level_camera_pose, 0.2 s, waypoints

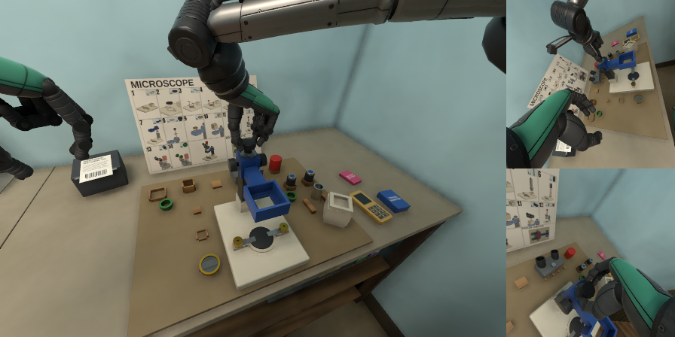R 2 207 363, 1 100 -1, 73 0 68, 33, tips 15 23 124, 24 71 125, 6 71 125, -10 42 56, -22 42 51. L -240 144 195, -1 100 0, -57 0 -82, 39, tips 15 -20 124, 24 -73 126, 6 -74 126, -10 -40 66, -22 -39 59. Base. Head -14 26. Camera 440, 3 61 79, 100 -5 0
R500552341501600499573500568033t500500500i500500500m500500500r500500500l500500500 L440536299499600500443500418039t500500500i500500500m500500500r500500500l500500500 B500500500 E500500

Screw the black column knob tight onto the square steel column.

R501552341501600500536500593032m500499500l501499501
